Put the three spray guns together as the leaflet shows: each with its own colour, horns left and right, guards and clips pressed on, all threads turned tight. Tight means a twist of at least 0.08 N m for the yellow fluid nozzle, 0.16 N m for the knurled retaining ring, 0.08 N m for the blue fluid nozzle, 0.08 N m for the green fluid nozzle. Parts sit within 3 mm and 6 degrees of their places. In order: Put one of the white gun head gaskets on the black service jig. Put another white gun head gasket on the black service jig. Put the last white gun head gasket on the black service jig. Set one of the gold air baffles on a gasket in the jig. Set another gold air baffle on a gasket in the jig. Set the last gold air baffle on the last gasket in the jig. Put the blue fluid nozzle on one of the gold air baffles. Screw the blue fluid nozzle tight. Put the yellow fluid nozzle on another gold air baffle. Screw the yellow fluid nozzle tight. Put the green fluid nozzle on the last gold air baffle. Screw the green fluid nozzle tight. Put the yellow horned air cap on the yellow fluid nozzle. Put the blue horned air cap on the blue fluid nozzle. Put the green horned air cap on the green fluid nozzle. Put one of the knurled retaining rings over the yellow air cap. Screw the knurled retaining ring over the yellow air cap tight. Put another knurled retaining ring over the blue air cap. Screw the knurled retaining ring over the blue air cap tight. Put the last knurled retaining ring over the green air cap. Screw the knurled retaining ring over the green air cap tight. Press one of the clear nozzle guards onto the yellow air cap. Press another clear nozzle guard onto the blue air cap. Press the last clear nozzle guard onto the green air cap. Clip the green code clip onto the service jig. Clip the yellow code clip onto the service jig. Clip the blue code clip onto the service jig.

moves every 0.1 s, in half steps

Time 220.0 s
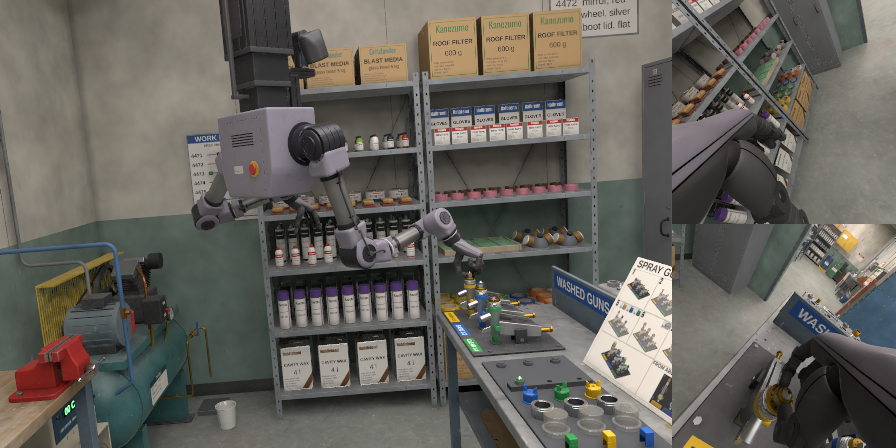C508 R602614694497600500600503502007t512531609i522560610m505545563r488543555l472540551e511579651 L463579809500600500424500435096t515512623i526395624m505394625r484394622l460398603e370553766

Rt505508497i499491495
Rt499500500i500499500
R499498498t500499500i500501500
hold
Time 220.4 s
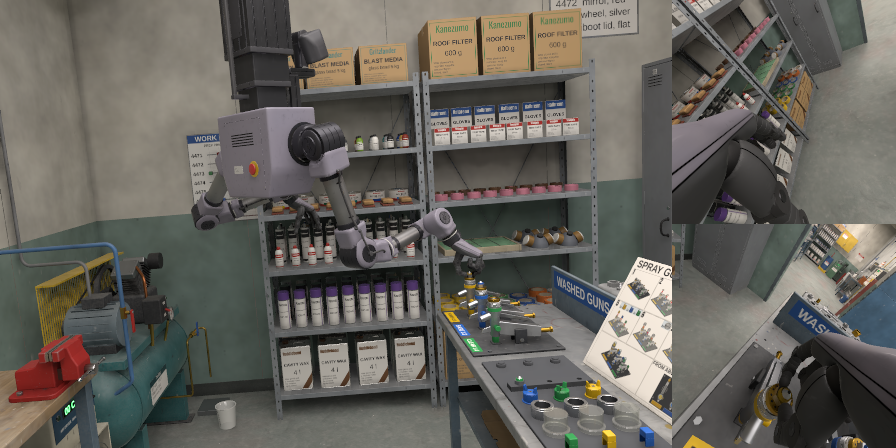C508 R602614694498600500600502502009t511530609i522561611m505545563r488543555l472540551e511579651 L463579809500600500424500435096t515512623i526395624m505394625r484394622l460398603e370554766

R500496500t501499500i500501500
R500490500t500498500i500501500
R500480500t500495500i500506500m500500501r500500501
R500470500t502492500i501509499m500499505r500498505l500499504
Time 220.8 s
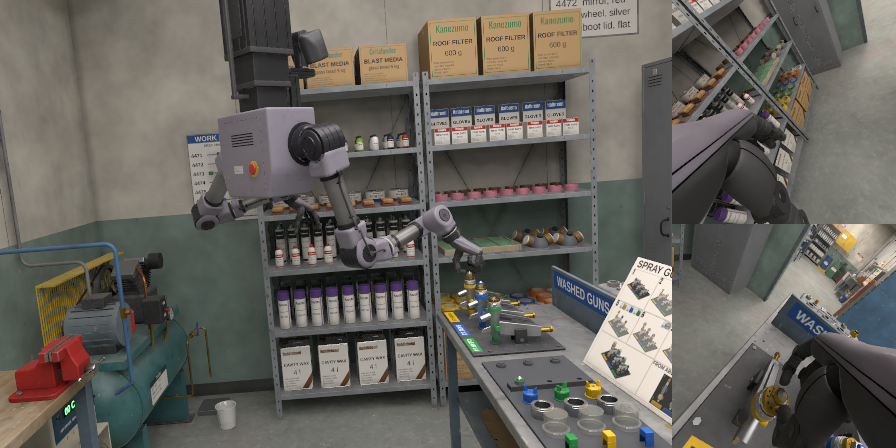C508 R602611694498600500600502501014t512526609i523565611m505545563r488543556l472540551e511579651 L463579809500600500424500435096t515512623i526395624m505394625r484394622l460398603e370554766

R500462500t503495500i501507499m500499506r500497506
R500458500m500500506r500498507l500499504
R500468500t502500500m500500506r500499506l500499504
R500484500m500499505r500500504l500499504
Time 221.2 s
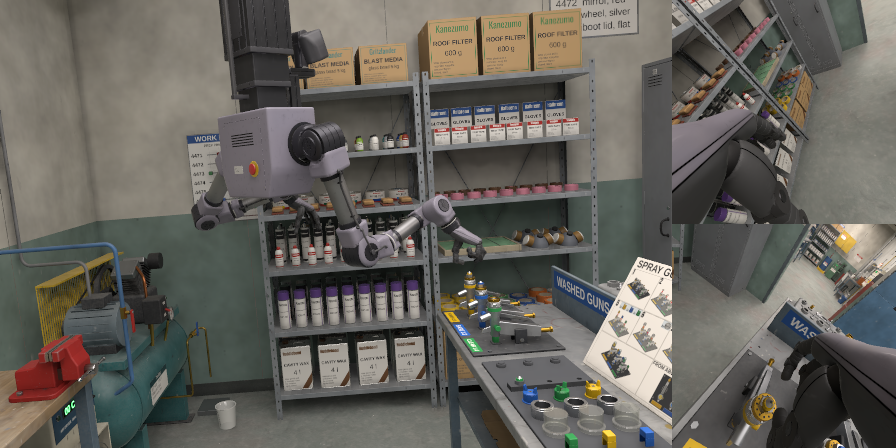C508 R602604694498600500600502501020t515523609i523570610m505544571r489540564l473538557e512578652 L463579809500600500424500435096t515512623i526395624m505394625r484394622l460398603e370553766

R500496500m500499504
Rr500500501
Rl500500501
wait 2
B496495500
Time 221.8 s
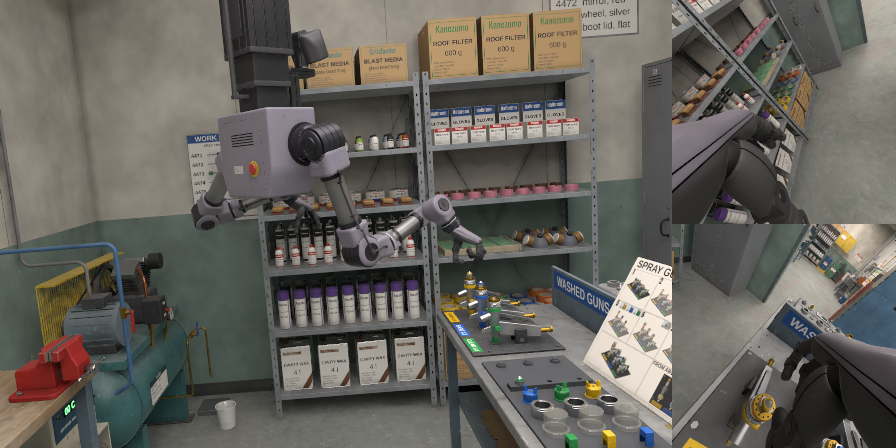C508 R602604694498600500600502501019t515523609i523570610m505544574r489540566l473538559e513578652 L463579809500600500424500435096t515512623i526395624m505394625r484394622l460398603e370554766

B489487500
B480477500
B472468499
B466461499
